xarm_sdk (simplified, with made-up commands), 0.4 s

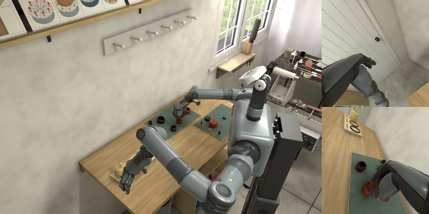R 448 -474 946, 0 1 -100, 90 43 0, 18, tips 17 29 123, 25 63 125, 6 64 124, -14 42 57. L 507 339 1230, 0 -1 -100, -56 -83 0, 96, tips 17 13 122, 29 -106 123, 6 -107 125, -18 -107 121. Camera 236 1043 2169, 18 -78 -60, -97 -24 2
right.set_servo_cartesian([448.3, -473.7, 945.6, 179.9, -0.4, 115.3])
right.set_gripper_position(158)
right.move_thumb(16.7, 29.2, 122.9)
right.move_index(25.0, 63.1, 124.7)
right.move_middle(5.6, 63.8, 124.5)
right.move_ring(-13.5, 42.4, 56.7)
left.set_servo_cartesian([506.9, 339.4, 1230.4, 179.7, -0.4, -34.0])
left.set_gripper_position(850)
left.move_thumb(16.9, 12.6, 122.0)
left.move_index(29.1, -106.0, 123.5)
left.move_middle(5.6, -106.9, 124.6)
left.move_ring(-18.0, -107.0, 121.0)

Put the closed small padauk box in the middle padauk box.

right.set_servo_cartesian([447.9, -473.5, 943.8, 179.8, -0.4, 115.3])
right.set_gripper_position(25)
right.move_thumb(18.5, 44.6, 118.2)
right.move_index(24.0, 55.0, 122.3)
right.move_middle(5.6, 55.8, 121.4)
right.move_ring(-13.3, 41.6, 57.3)
left.set_servo_cartesian([507.2, 339.0, 1230.4, 179.7, -0.4, -34.0])
